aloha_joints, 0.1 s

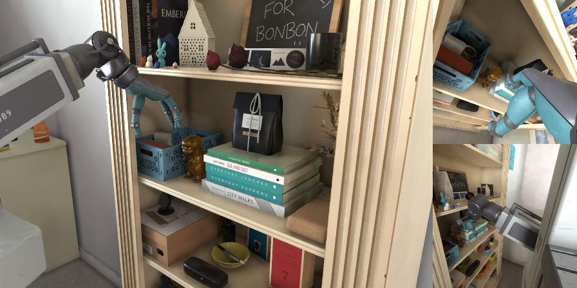R joints -93 112 9 -24 -79 21, 93 558 1151, 18 -2 -98, 40 92 6, 86, tips 15 -3 122, 21 98 121, 4 99 123, -12 99 119, -28 97 101. Torso joints 660. Camera 695 -79 1352, -53 80 -27, 83 55 0
[-1.617, 1.960, 0.009, -0.425, -1.374, 0.362, 0.92, 0.015, -0.003, 0.122, 0.021, 0.098, 0.121, 0.004, 0.099, 0.123, -0.012, 0.099, 0.119, -0.028, 0.097, 0.101, 0.660]

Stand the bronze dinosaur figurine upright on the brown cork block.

[-1.593, 1.929, 0.009, -0.372, -1.258, 0.212, 0.92, 0.015, -0.003, 0.122, 0.021, 0.098, 0.120, 0.004, 0.099, 0.123, -0.012, 0.099, 0.119, -0.028, 0.097, 0.101, 0.660]
